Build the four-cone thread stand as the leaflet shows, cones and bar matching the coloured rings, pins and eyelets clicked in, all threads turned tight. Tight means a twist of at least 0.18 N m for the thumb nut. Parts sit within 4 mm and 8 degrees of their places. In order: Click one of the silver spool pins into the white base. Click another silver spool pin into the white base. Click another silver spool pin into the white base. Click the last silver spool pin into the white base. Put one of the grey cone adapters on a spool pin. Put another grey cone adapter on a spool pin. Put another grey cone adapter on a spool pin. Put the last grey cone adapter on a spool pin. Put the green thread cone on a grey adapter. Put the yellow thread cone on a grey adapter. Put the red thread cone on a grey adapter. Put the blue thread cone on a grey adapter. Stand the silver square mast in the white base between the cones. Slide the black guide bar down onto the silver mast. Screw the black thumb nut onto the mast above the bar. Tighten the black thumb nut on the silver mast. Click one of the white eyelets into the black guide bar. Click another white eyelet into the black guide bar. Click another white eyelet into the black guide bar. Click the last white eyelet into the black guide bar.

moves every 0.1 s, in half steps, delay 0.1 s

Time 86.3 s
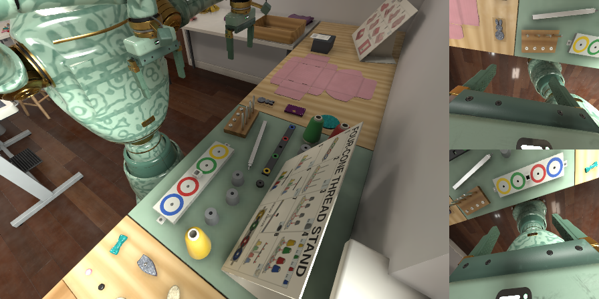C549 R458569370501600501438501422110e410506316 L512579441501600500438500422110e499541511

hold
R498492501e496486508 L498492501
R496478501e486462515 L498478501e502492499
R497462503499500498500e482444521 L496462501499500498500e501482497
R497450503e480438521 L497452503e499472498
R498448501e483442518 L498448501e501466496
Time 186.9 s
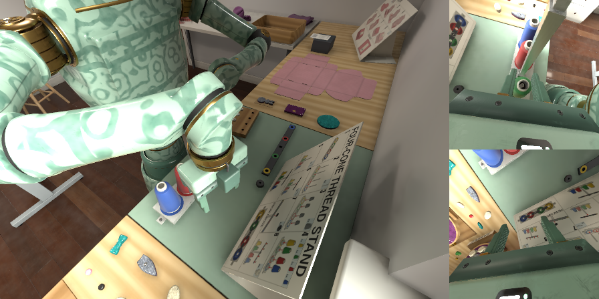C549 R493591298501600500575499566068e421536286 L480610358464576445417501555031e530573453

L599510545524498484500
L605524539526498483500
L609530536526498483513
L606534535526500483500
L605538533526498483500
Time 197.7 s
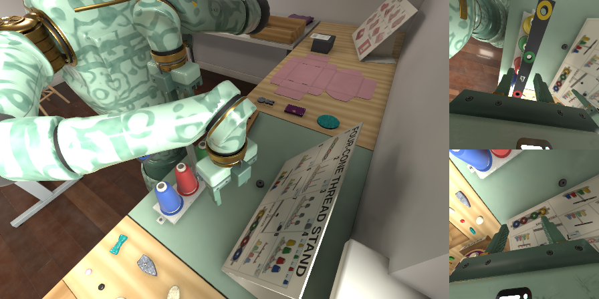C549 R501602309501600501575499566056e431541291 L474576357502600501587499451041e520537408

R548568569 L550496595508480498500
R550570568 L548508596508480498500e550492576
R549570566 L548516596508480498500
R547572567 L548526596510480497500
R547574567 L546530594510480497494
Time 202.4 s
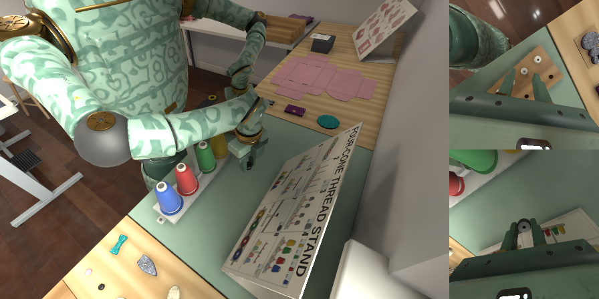C549 R509620342501600500576499565026e447550303 L509637427496597526598499519035e529570482

R439412512
R439412512
R439414512
R436414510
R434414511
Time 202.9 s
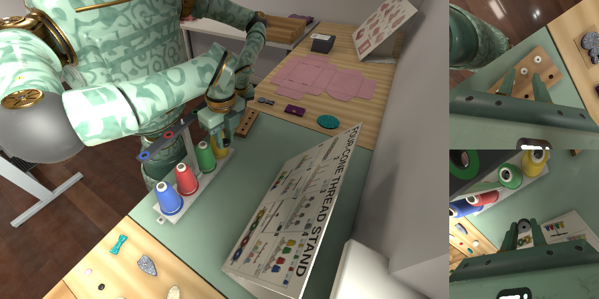C549 R492596345501600500576499565026e438533295 L509637427496597526598499519035e529570482

R433414514
R431416514
R432428512
R434446511
R451474510
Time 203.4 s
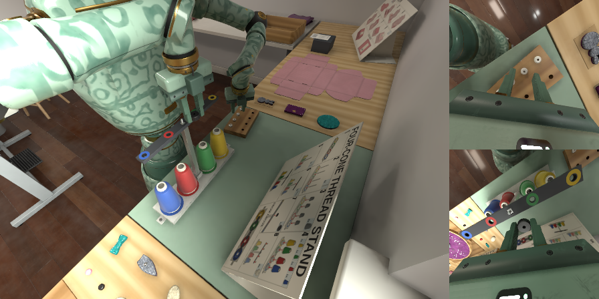C549 R474575348501600500576499565026e427517291 L509637427496597526598499519035e529570482

R475504506
R490518503
R496516501
R498508501
hold
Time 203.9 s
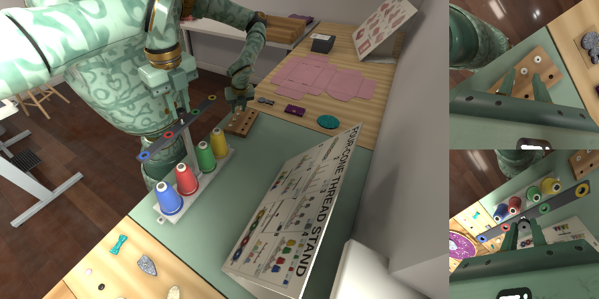C549 R469576349500600500576500565026e426519291 L509637427496597526598499519035e529570482

hold
R499506498499498498500
R499514498
R497516499
R498512501
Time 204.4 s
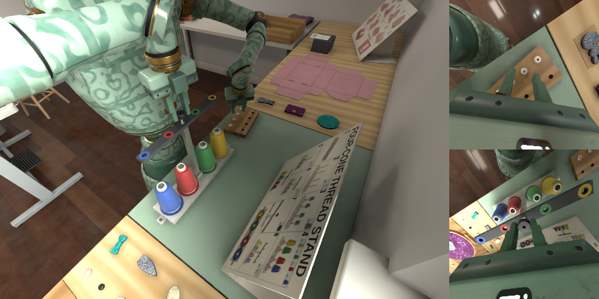C549 R469578348501600500575499566026e426521290 L509637427496597526598499519035e529570482

R500506500
hold
hold
hold
R498506501
R498512501502508499500
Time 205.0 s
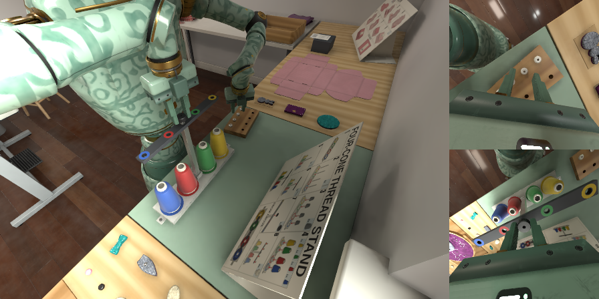C549 R469580348501600500575499566026e426522290 L509637427496597526598499519035e529570482

R500508500502544499500
R500502500500582500500
R501500502500602500500
R500500500500604500500
R499500498500604500500
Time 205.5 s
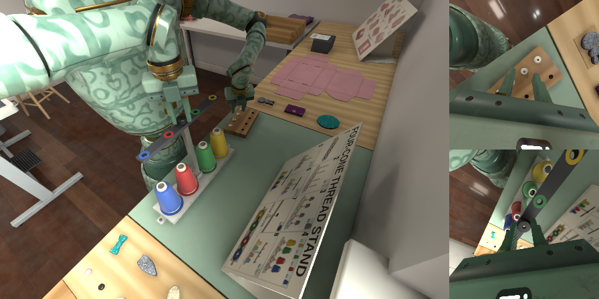C549 R469581348501600500600499500026e426515291 L509637427496597526598499519035e529570482

R498500501500604500500
R498500501500604500500
R500500500500604500500
R500500500502604499500
R499500498500604500500
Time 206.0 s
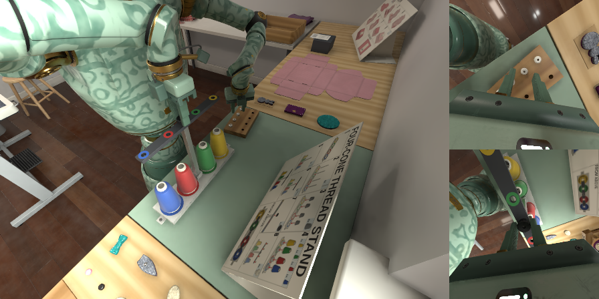C549 R469581348501600501555500417026e424505295 L509637427496597526598499519035e529570482

R498500501501604502500
R498500501503604501500
R498500501500604500500
R498500501500604500500
R500500500502604499500
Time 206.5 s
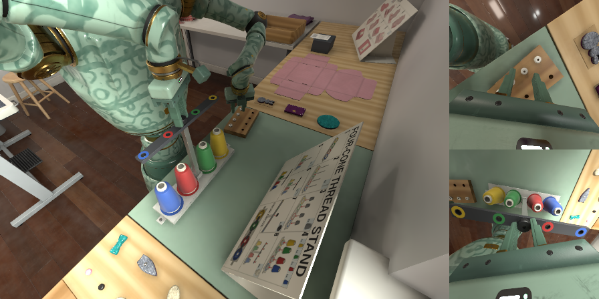C549 R469581349501600501461501408026e424494301 L509637427496597526598499519035e529570482

R499500498500602500500
R500500500500604500500e500470525
R500500500500598500500
R500500500500560500500
R500500500502522499500
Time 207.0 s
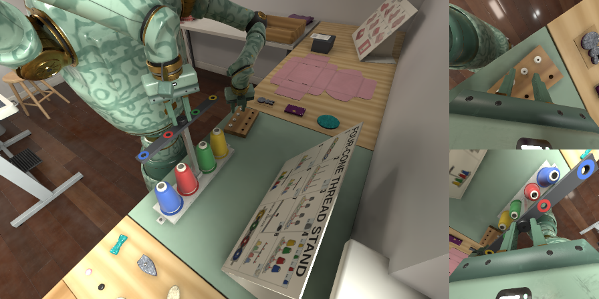C549 R469581348501600501405501468026e424486308 L509637427496597526598499519035e529570482

hold
hold
R498500501500500500516
hold
hold
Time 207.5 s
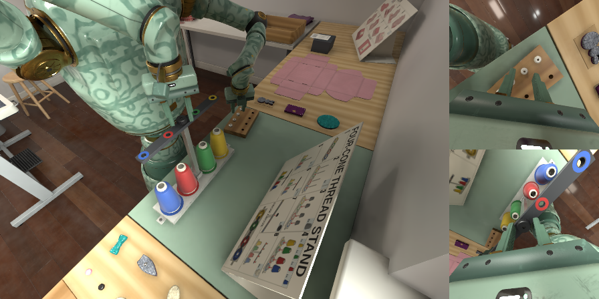C549 R469582348501600501405501469042e424486308 L509637427496597526598499519035e529570482

hold
R500500500500476500500
R500500500500434500500
R500500500499404498500
R500498500499398498500
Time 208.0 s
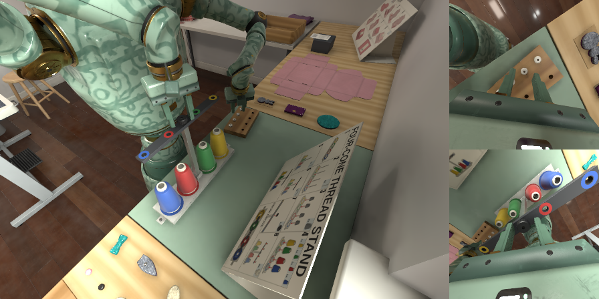C549 R469582348501600501426502432042e424491304 L509637427496597526598499519035e529570482

R498498501500398500500
R498500501500394500500
R500500500500396500500
R500500500497396499500
R501500502499396498500
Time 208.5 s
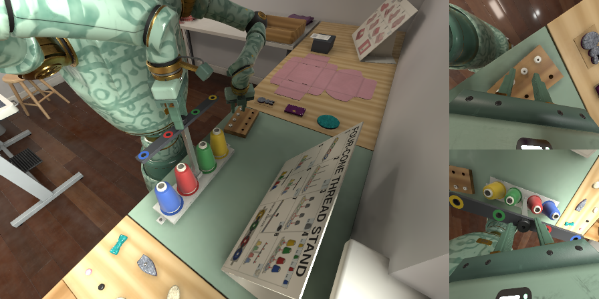C549 R469581348501600501516501401042e424502296 L509637427496597526598499519035e529570482

R499500503500396500500
R498500501498396501500
R500500500499396498500
R500500500500396500500
R498500501498394501500
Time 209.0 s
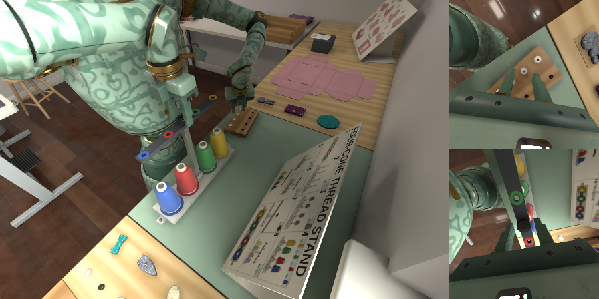C549 R469582348501600501591500458042e425513292 L509637427496597526598499519035e529570482

R501500502499394498500
R501500502499396498500
R498500501500396500500
R498498501500396500500
R500498500499396498500
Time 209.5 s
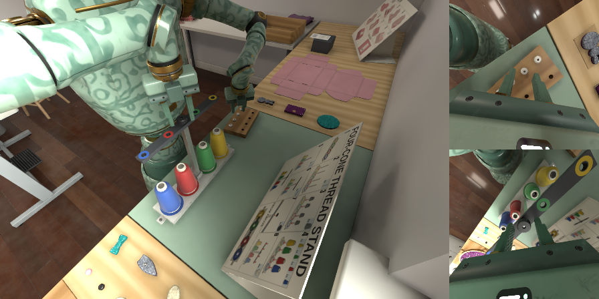C549 R469581348501600501585499553042e426523290 L509637427496597526598499519035e529570482

R500500500499394498500
R500500500497396499500
R500500500497396499500
R499500503500396500500
R499500503500396500500e504544499
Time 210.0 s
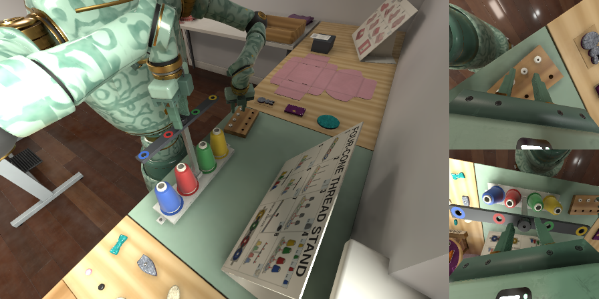C549 R469582348501600501502499600042e427532289 L509637427496597526598499519035e529570482

R500500500499396498500
R500500500497394499500
R499498503498416501500
R499498503500454500500
R501498502500478500500
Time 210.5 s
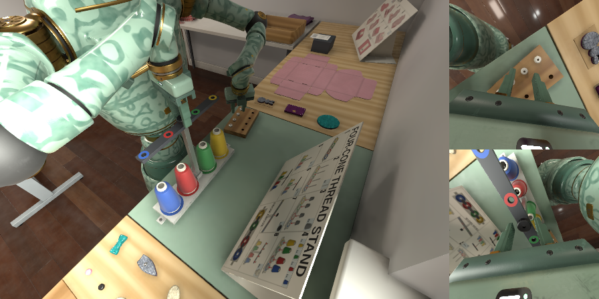C549 R469581349501600501431501573042e429540289 L509637427496597526598499519035e529570482

R501498502500486500500
R501498502500490500500
hold
R498500501
R498500501500500500460
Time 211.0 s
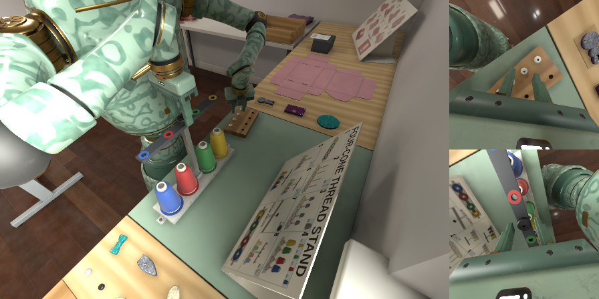C549 R469581349502600501425501566042e429541290 L509637427496597526598499519035e529570482

R498500501500500500460
R500500500500500500466
hold
R500500500500508500500
R498500501500546500500
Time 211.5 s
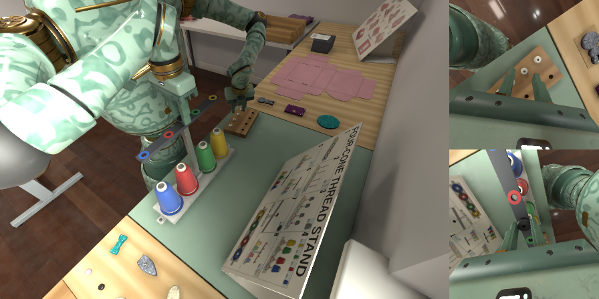C549 R469581349501600501426501567026e429541290 L509637427496597526598499519035e529570482

R498500501500586500500e497474499
R498500501502604499500
R498500501502608499500
R498500501503608501500
R498500501503606501500
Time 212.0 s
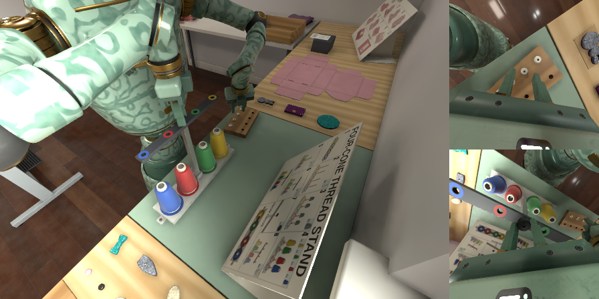C549 R469581349502600500509500600026e428532289 L509637427496597526598499519035e528570482

R500500500503608501500
R499500503503608501500
R499500503503610501500
R498500501502608499500
R500500500502608499500
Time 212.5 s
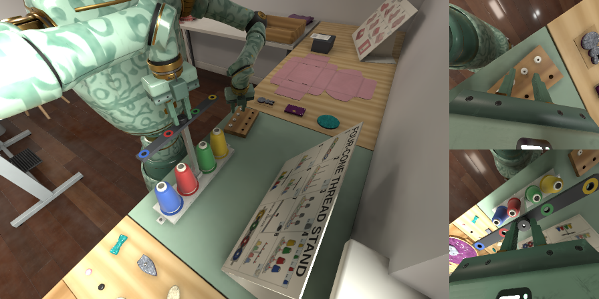C549 R469581349501600500590499544026e426520290 L509637427496597526598499519035e528570482

R500500500502608499500
R500500500503606501500
R500500500503608501500
R498500501501610502500e500468513
R498500501501608502500
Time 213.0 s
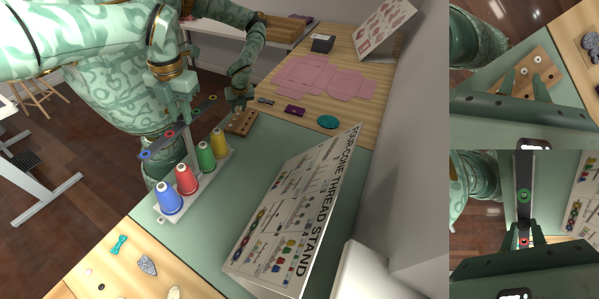C549 R469581349502600501584499446026e425510293 L509637427496597526598499519035e529570482

R498500501501608502500
R498500501503610501500
R498500501503608501500
R498498501503606501500
R498498501503610501500
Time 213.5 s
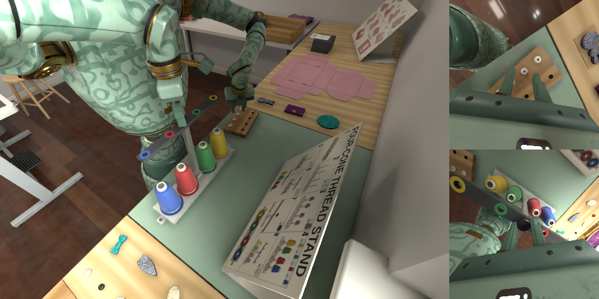C549 R469581349502600501498501400026e424500298 L509637427496597526598499519035e529570482

R501498502503608501500
R501498502500608500500
R500498500500608500500
R498498501502608499500
R498498501502608499500
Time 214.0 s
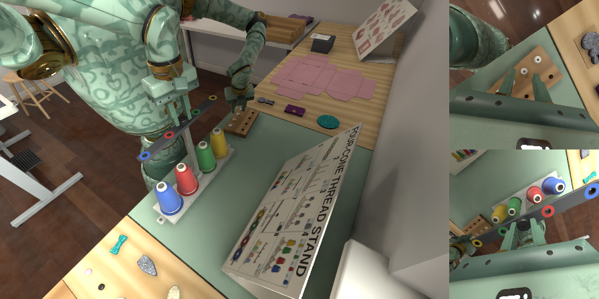C549 R469581349502600501414502449026e424488306 L509637427496597526598499519035e529570482

R500498500502610499500
R500498500500600500500
R500498500500562500500
R498498501500522500500
hold
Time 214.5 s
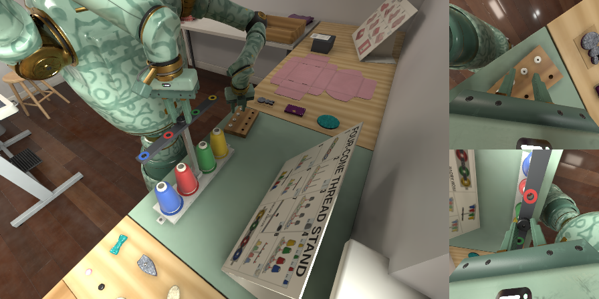C549 R469581349502600501401502516026e424480315 L509637427496597526598499519035e529570482

R500498500500500500500
R500498500500500500516
hold
hold
hold
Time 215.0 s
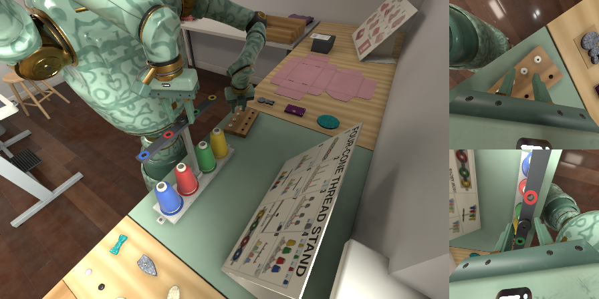C549 R469581349502600501401502516042e424480314 L509637427496597526598499519035e529570482

R498500501500492500500
R498500501500456500500
R498500501500418500500
R500500500500400500500
R500500500500396500500
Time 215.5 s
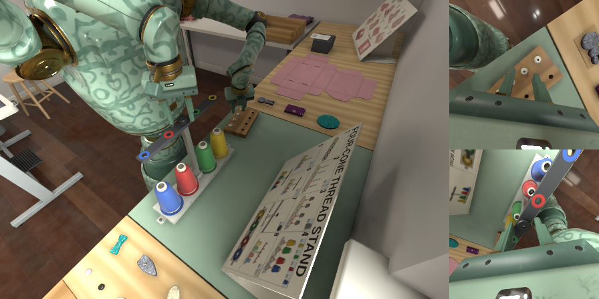C549 R469581349501600501406502465042e424487307 L509637427496597526598499519035e529570482

R501500502499396498500
R501498502499396498500
R500498500498398501500
R498500501498398501500
R498500501500396500500
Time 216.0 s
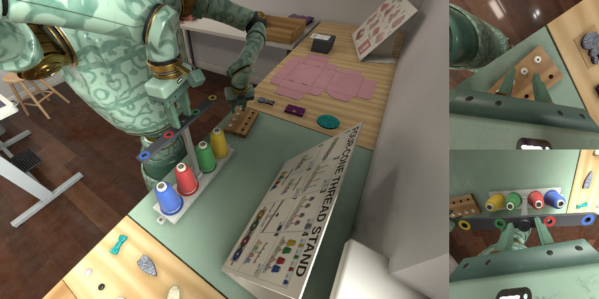C549 R469581349501600501477501403042e424498299 L509637427496597526598499519035e529570482

R500500500499394498500
R500500500499396498500
R498500501500396500500
R499500503498396501500
R501500502497398499500
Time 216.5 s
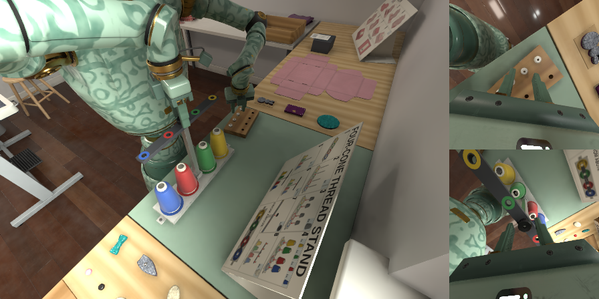C549 R469581349501600501569500428042e425509293 L509637427496597526598499519035e529570482

R500500500499396498500
R500500500500396500500
R498500501498398501500
R500498500497396499500
R500498500499396498500
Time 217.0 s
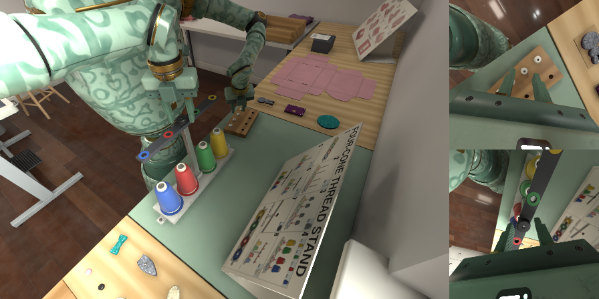C549 R469581349501600500598499517042e426519291 L509637427496597526598499519035e529570482

R498500501500396500500
R499500503500396500500
R501500502499396498500
R500500500497396499500
R498500501497396499500
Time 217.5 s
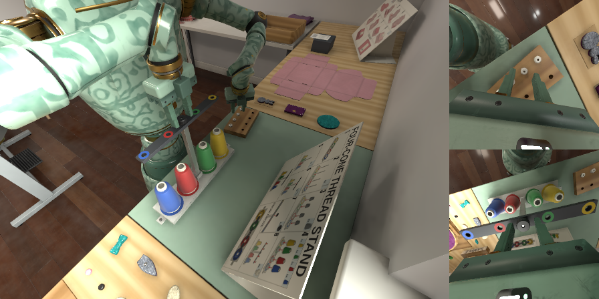C549 R469581349502600500540499592042e427529289 L509637427496597526598499519035e529570482

R499500503500396500500
R501500502500396500500
R500500500497396499500e507544502
R498500501497402499500
R500500500500434500500
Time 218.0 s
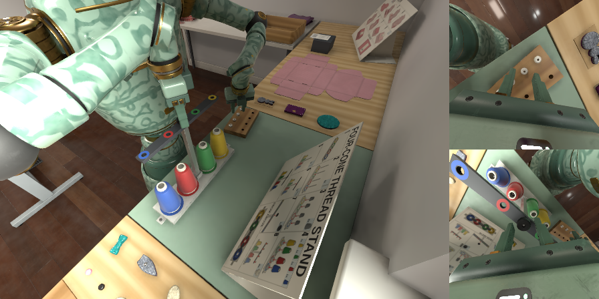C549 R469581349502600500447501585042e429539289 L509637427496597526598499519035e529570482

R500500500500468500500
R498500501500484500500
R499500503500488500500
hold
R500500500500498500500
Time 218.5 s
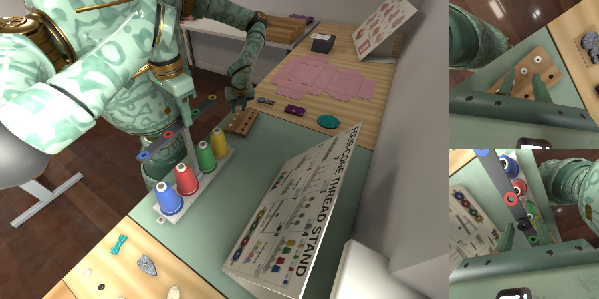C549 R469581349502600501432501573042e429541290 L509637427496597526598499519035e529570482

R500500500500500500460
R500498500500500500460
R498498501500500500472
hold
R498498501500508500500
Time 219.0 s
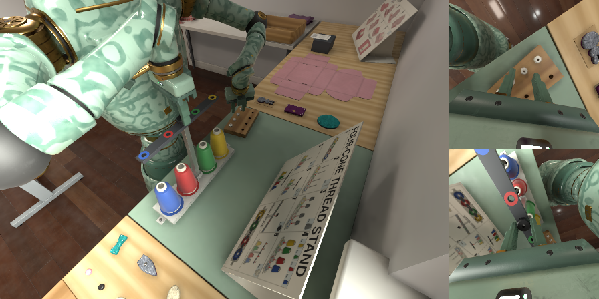C549 R469582349502600501432500573027e429541290 L509637427496597526598499519035e529570482

R500498500500546500500
R500498500500586500500
R498498501501604502500
R498498501503608501500
R498498501503608501500e493468498
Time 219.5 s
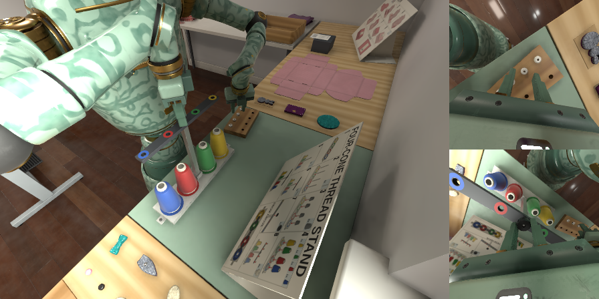C549 R470582349502600500499500600027e428533289 L509637427496597526598499519035e529570482

R498498501503608501500
R499498503503608501500
R499498503502608499500
R498498501502608499500
R498498501502608499500
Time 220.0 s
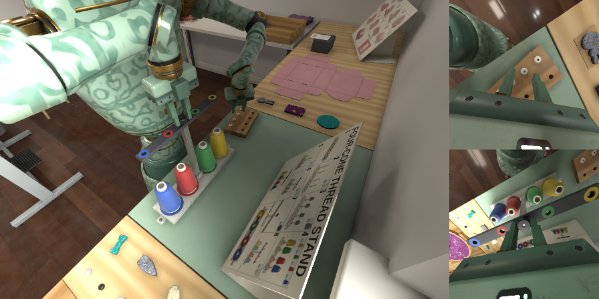C549 R469582349502600500585499553027e427522290 L509637427496597526598499519035e529570482

R500498500502608499500
R500498500503608501500
R500498500503610501500
R498498501500608500500
R498498501501608502500
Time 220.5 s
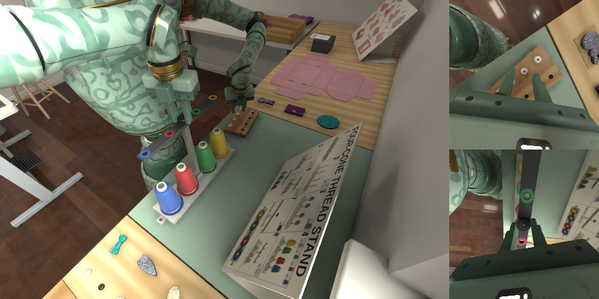C549 R469582349502600500589499455027e425512292 L509637427496597526598499519035e529570482

R498498501501608502500
R498498501503608501500
R498498501503608501500
R499498503503608501500
R499498503503608501500
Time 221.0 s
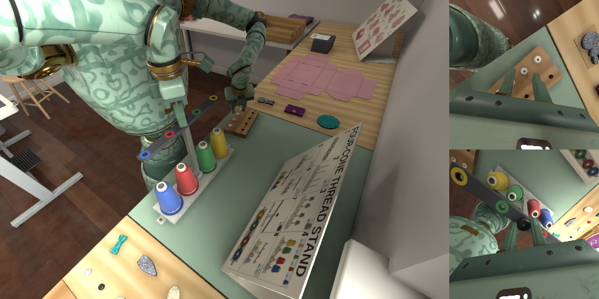C549 R469582349502600501508501400027e425501297 L509637427496597526598499519035e529570482

R498498501503608501500
R498498501500608500500
R500498500500608500500
R500498500500610500500
R500498500501608502500
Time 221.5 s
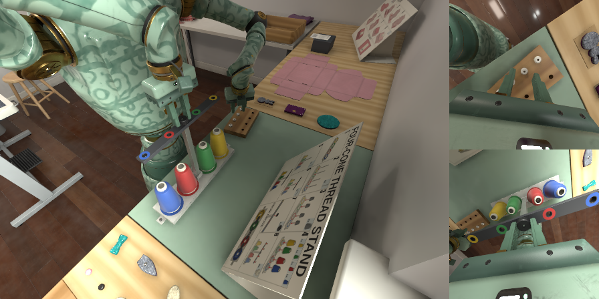C549 R469582349502600501419502441027e424489305 L509637427496597526598499519035e529570482

R498498501500606500500e499462534
R498498501500608500500
R497498499500602500500
R499498498500562500500
R500498500500522500500
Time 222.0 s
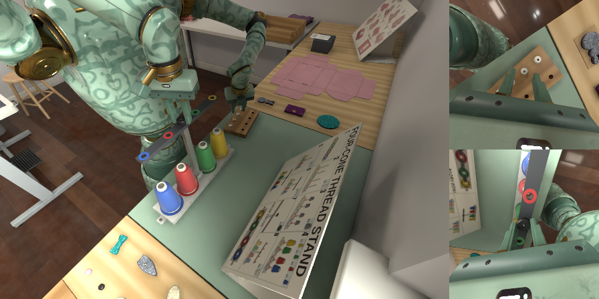C549 R469582349502600501403502525027e424480315 L509637427496597526598499519035e529570482

hold
hold
R498498501500498500515
hold
hold
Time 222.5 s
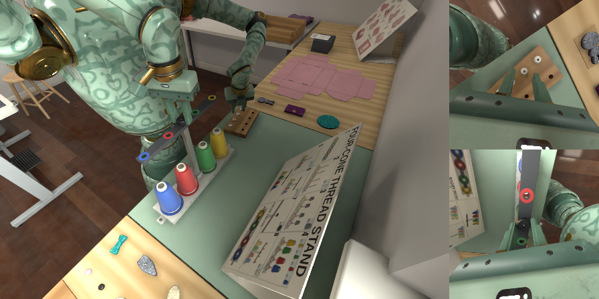C549 R469582349502600501403502526042e424480315 L509637427496597526598499519035e529570482

hold
R500498500500494500500
R500500500500456500500
R498500501500414500500
R498500501500396500500
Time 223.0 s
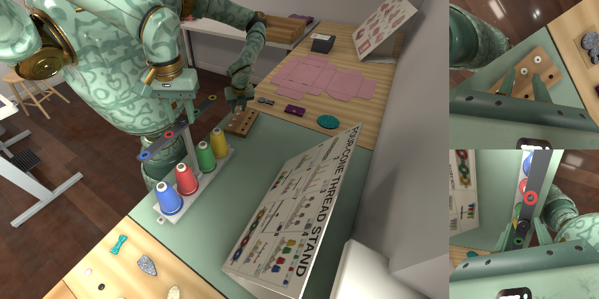C549 R469581349502600501400502494042e424484310 L509637427496597526598499519035e529570482

R500500500499394498500
R501500502497396499500
R499500503498394501500
R500500500500394500500
R500500500500394500500
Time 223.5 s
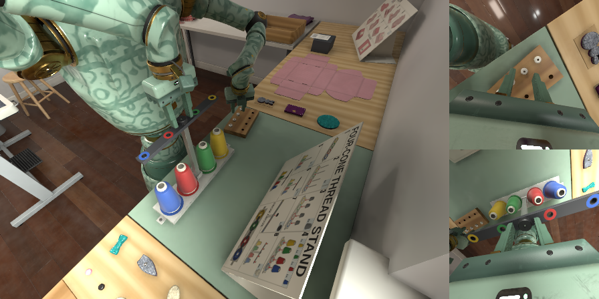C549 R469582349501600501452502412042e424496300 L509637427496597526598499519035e529570482

R498500501499394498500
R498498501499394498500
R500498500498394501500
R500500500498394501500
R501500502500394500500
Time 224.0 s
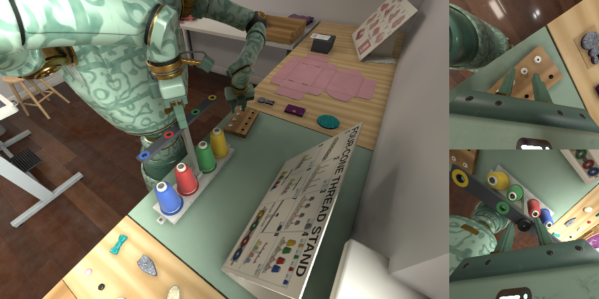C549 R469581349501600501548500412042e425507294 L509637427496597526598499519035e529570482

R499500503499394498500
R498500501499394498500
R500500500497394499500
R500500500498392501500
R500500500500394500500
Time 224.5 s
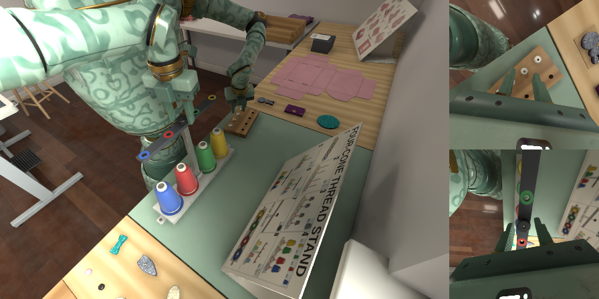C549 R469582349501600500600499493042e426517291 L509637427496597526598499519035e529570482

R500500500500394500500
R498500501499394498500
R499498503499394498500
R499498503497394499500
R501500502497396499500
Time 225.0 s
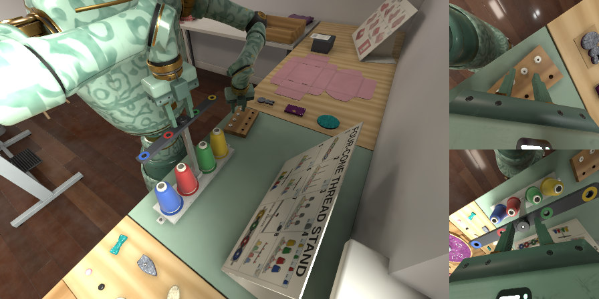C549 R469581349502600500559499581042e427527289 L509637427496597526598499519035e529570482

R500500500500396500500
R500500500500394500500
R498500501497394499500
R498500501497394499500
R501500502500402500500e505542503
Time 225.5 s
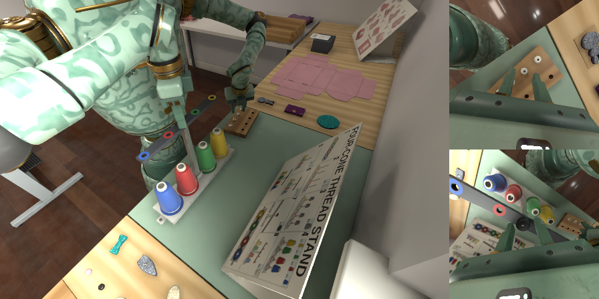C549 R469581349502600500464500593042e428537289 L509637427496597526598499519035e529570482

R500500500500434500500
R500500500500468500500
R498500501500482500500
R498500501500488500500
R500500500500494500500
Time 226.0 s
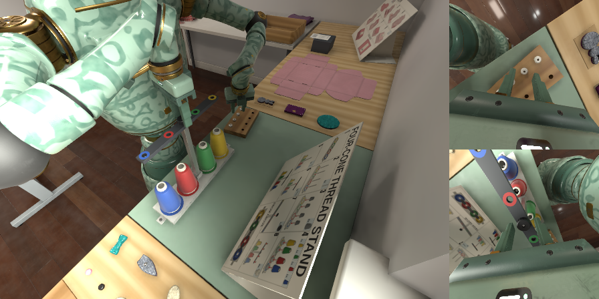C549 R469582349502600501433500574042e429541290 L509637427496597526598499519035e529570482

hold
hold
R498500501499500498460
R498500501499500498460
R498498501500500500463
